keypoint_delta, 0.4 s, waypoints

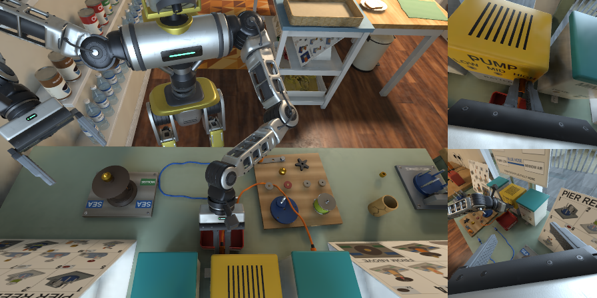R -300 414 233, 64 57 -50, -61 0 -79, 110. L 12 633 91, 2 73 -68, -100 0 -3, 15. Base. Camera 742, 2 84 54, 100 -3 0

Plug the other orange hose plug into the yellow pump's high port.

R500501499501500500501501499 L500501494514496498485496497
